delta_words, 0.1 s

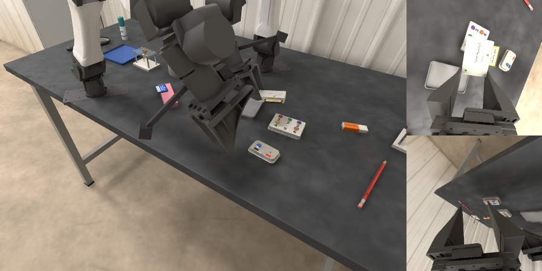R 35 327 328, 59 80 -13, -40 42 82, 55. L 152 356 546, 39 86 -33, -36 -18 -91, 49. Camera 442, 0 68 73, 100 0 0

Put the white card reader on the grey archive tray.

R left 27 up 1 near 30 cw 5 L right 1 down 3 away 2 ccw 7 tipleft 4 close 10
